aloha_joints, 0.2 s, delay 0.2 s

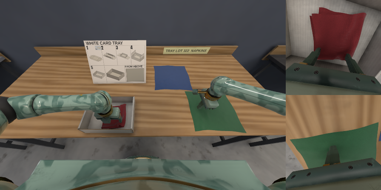R joints 63 65 -81 102 96 -86 -25, 427 -358 36, 1 0 -100, 100 -1 1, 0. L joints 67 46 -93 124 89 -98 111, 337 174 38, 0 0 -100, 0 -100 0, 80. Torso joints 344. Base. Head 0 54. Camera 136 0 571, 58 0 -81, 0 -100 0
[1.165, 0.809, -1.630, 2.158, 1.549, -1.709, 1.930, 0.73, 1.103, 1.126, -1.411, 1.784, 1.676, -1.494, -0.440, 0.00, 0.344, 0.000, 0.000, 0.000, 0.001, 0.948]

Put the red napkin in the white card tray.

[1.114, 0.819, -1.653, 2.178, 1.473, -1.688, 1.947, 0.73, 1.104, 1.125, -1.411, 1.783, 1.676, -1.494, -0.440, 0.01, 0.344, 0.000, 0.000, 0.000, 0.001, 0.948]
